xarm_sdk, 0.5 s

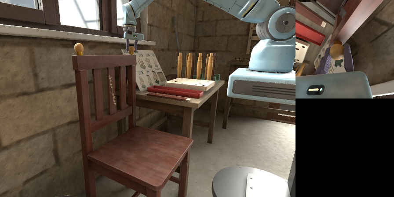R 724 53 906, 6 6 -100, 63 77 8, 32. Camera 115 872 892, 49 -83 -25, -86 -51 1
arm.set_servo_cartesian([723.9, 52.5, 905.9, 175.2, 0.4, 140.4])
arm.set_gripper_position(380)

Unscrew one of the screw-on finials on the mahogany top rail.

arm.set_servo_cartesian([705.3, 55.0, 906.0, 175.8, 0.0, 206.5])
arm.set_gripper_position(269)
